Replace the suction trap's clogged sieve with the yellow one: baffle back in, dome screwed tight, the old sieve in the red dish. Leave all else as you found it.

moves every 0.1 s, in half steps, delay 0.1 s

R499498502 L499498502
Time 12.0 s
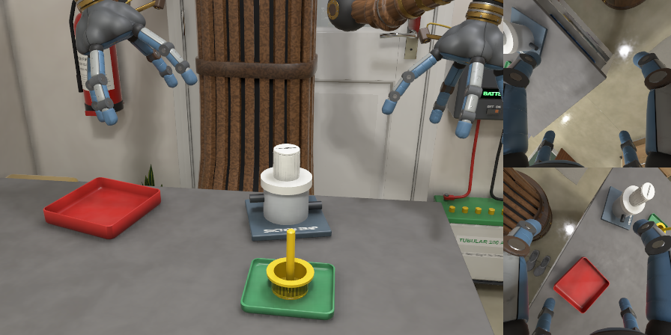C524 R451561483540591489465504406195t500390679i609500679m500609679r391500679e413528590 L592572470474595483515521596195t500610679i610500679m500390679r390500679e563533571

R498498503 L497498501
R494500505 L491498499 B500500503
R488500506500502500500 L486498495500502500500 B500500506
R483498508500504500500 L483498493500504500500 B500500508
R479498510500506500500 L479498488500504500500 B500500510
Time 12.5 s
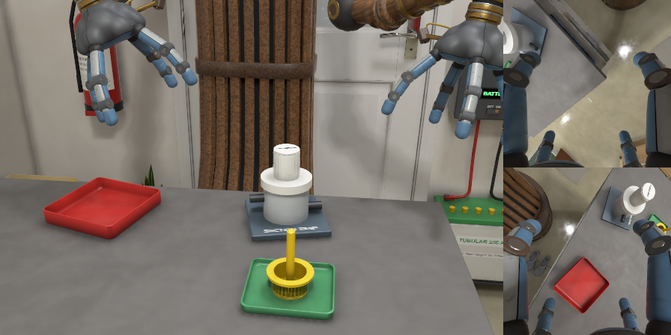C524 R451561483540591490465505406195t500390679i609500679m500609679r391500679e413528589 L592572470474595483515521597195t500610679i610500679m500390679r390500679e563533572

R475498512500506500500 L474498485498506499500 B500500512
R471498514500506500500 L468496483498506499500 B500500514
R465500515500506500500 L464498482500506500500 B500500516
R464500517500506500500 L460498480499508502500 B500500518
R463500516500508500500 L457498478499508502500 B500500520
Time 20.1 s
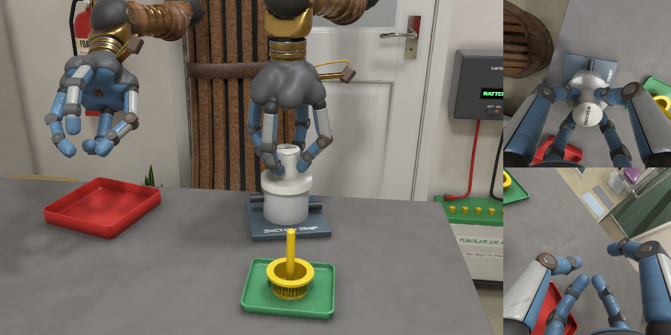C524 R436569438497558419400500503030t500475679i559500679m500525679r494500662e460533597 L517584455500600500586500450038t500529678i529500678m500472678r471500678e563518549

Rr513500488
Rr512500487
Rr511500487
Rr510500486
Rr509500486
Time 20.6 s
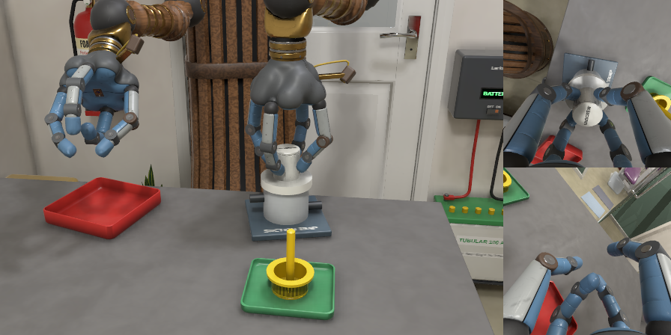C524 R436569438497558419400500503030t500475679i559500679m500525679r513500644e460533597 L517584455500600500586500450038t500529678i529500678m500472678r471500678e563518549

R501496506r509500486
Rr508500485
R501498503r507500485
Rr504500488
Rr502500491
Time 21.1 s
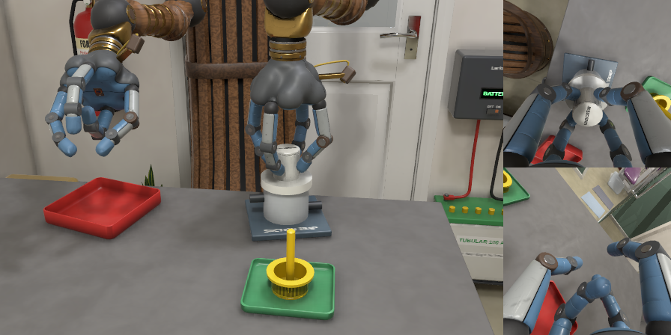C524 R436569438497558419400500503030t500475679i559500679m500525679r525500622e461533597 L517584455500600500586500450038t500529678i529500678m500472678r471500678e563518549

Rr500500494 L501496503500492500500
Rr500500496 L501498503500478500500
L501500503500468500500
L502500504500458500500
L502500504500448500500m496543470r541504471
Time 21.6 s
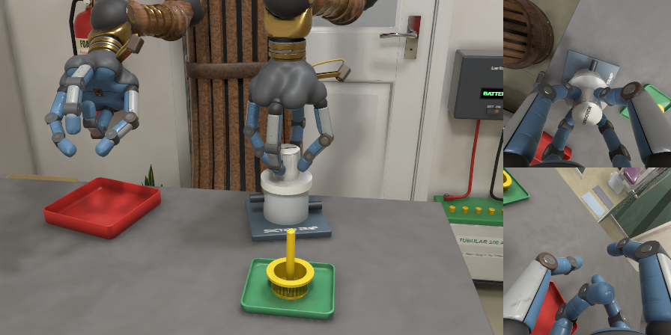C524 R436569438497558419400500503030t500476679i559500679m500525679r526500614e461533597 L517584455500600500594500466038t500529678i529503678m504472678r472497678e562518549

L502500504500440500500
L502500504499428502500i456496470m494543470r541505471
L502500504499416502500
L502500504500408500500
L502498504500404500500
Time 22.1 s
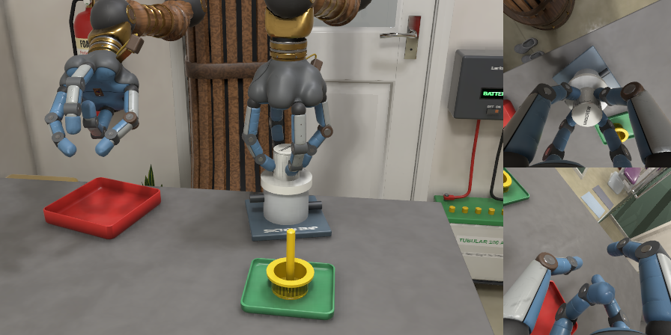C524 R436569438497558419400500503030t500476679i559500679m500525679r526500614e461533597 L517584455500600500595500532038t500529678i529500678m500472678r471500678e559519551

L502498504500400500500
L502496504500400500500
L501496506498400499500
L501496506498400499500m499543470
L501494506500400500500
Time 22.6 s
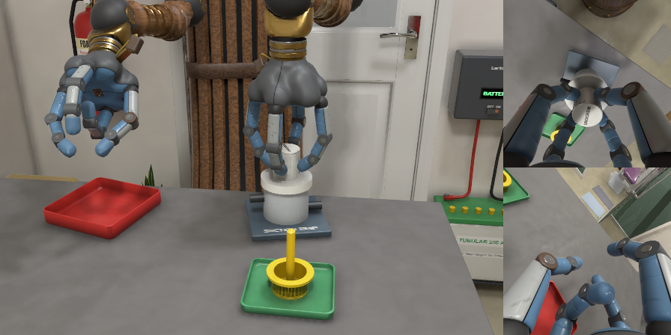C524 R436569438497558419400500503030t500476679i559500679m500525679r526500614e461533597 L517583455500600500529500596038t500529678i529499678m500472678r471500678e554520553

L501494506500400500500
L501494506500400500500
L501494506500400500500
L501494506500402500500
L499494504498402499500
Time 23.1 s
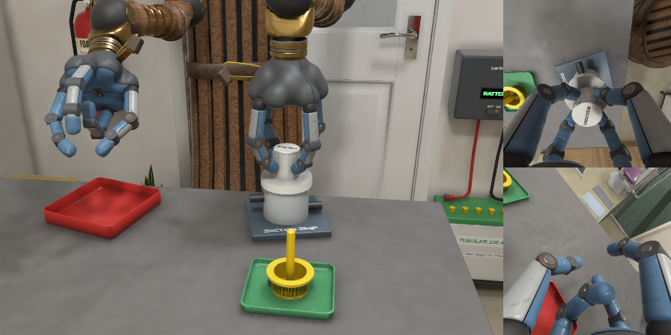C524 R436569438497558419400500503030t500476679i559500679m500525679r526500614e461533597 L517583455500600500438500579038t500529678i529500678m500472678r471500678e550521555

L498494506498400499500
L498494506500400500500
L499494504500400500500
L499494504500400500500
L498494503500402500500
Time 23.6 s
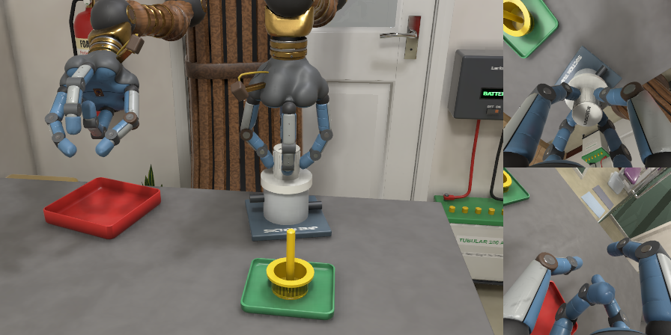C524 R436569438497558419400500503030t500476679i559500679m500525679r526500614e461533597 L517583455500600500400500494038t500529678i529500678m500472678r471500678e545521556

L498494503500402500500
L498494503500408500500
L498494503500422500500
L498496503500442500500
L498496503500460500500
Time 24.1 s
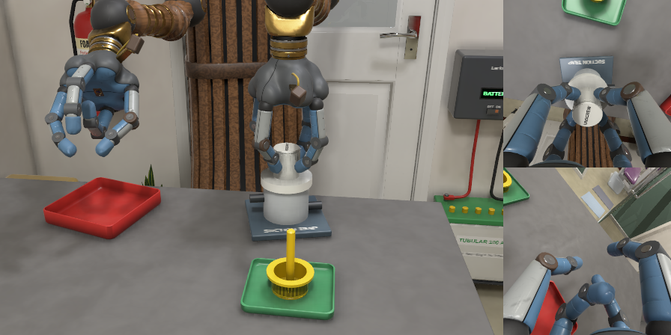C524 R436569438497558419400500503030t500476679i559500679m500525679r526500614e461533597 L517583455500600500438500422038t500529678i529500678m500472678r471500678e541521557

L498496503500478500500
hold
hold
L501498503500500500500
hold
